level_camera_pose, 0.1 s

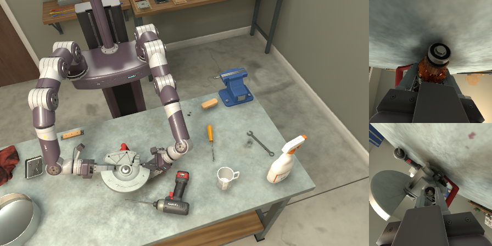R -352 1024 572, 94 32 11, -31 69 65, 24. L -205 1074 585, -77 62 -16, 12 -11 -99, 62. Base. Camera 2007, -3 78 62, 100 3 0
R412756393594532511469569565024 L449768396423562484512489401062 B500500500

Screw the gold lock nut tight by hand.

R412756393594532511467580550024 L449768396424562483513489401052
